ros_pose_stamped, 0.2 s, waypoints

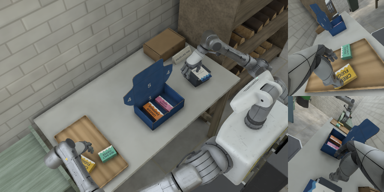R 539 -248 952, 0 0 -100, 16 99 0, 60, tips 12 13 134, 24 89 135, 6 89 135, -12 90 131. L 570 516 889, 0 -1 -100, -28 96 -1, 73, tips 11 -6 134, 25 -96 136, 7 -95 135, -12 -96 131. Base. Camera -86 624 2173, 46 -37 -81, -67 -74 -4
right_pose: {position: {x: 0.5392, y: -0.2478, z: 0.9524}, orientation: {x: -0.079, y: -0.997, z: 0.002, w: 0.001}}
right_gripper: {position: 0.0596}
right_thumb: {thumb_x: 0.0124, thumb_y: 0.0130, thumb_z: 0.1338}
right_index: {index_x: 0.0245, index_y: 0.0889, index_z: 0.1352}
right_middle: {middle_x: 0.0064, middle_y: 0.0887, middle_z: 0.1352}
right_ring: {ring_x: -0.0118, ring_y: 0.0898, ring_z: 0.1310}
left_pose: {position: {x: 0.5700, y: 0.5162, z: 0.8885}, orientation: {x: -0.143, y: 0.990, z: -0.005, w: 0.001}}
left_gripper: {position: 0.0730}
left_thumb: {thumb_x: 0.0113, thumb_y: -0.0064, thumb_z: 0.1344}
left_index: {index_x: 0.0253, index_y: -0.0960, index_z: 0.1356}
left_middle: {middle_x: 0.0069, middle_y: -0.0952, middle_z: 0.1353}
left_ring: {ring_x: -0.0115, ring_y: -0.0960, ring_z: 0.1312}
base: {forward: 0.0000, left: 0.0000, turn_left: 0.000}

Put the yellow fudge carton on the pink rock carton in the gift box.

right_pose: {position: {x: 0.5392, y: -0.2479, z: 0.9524}, orientation: {x: -0.078, y: -0.997, z: 0.002, w: 0.001}}
right_thumb: {thumb_x: 0.0129, thumb_y: 0.0132, thumb_z: 0.1347}
right_index: {index_x: 0.0244, index_y: 0.0883, index_z: 0.1359}
right_middle: {middle_x: 0.0064, middle_y: 0.0888, middle_z: 0.1353}
right_ring: {ring_x: -0.0118, ring_y: 0.0896, ring_z: 0.1310}
left_pose: {position: {x: 0.5712, y: 0.5267, z: 0.8865}, orientation: {x: -0.149, y: 0.989, z: -0.002, w: 0.001}}
left_gripper: {position: 0.0727}
left_thumb: {thumb_x: 0.0111, thumb_y: -0.0064, thumb_z: 0.1344}
left_index: {index_x: 0.0252, index_y: -0.0962, index_z: 0.1356}
left_middle: {middle_x: 0.0069, middle_y: -0.0954, middle_z: 0.1354}
left_ring: {ring_x: -0.0115, ring_y: -0.0962, ring_z: 0.1312}
base: {forward: 0.0001, left: 0.0000, turn_left: 0.000}
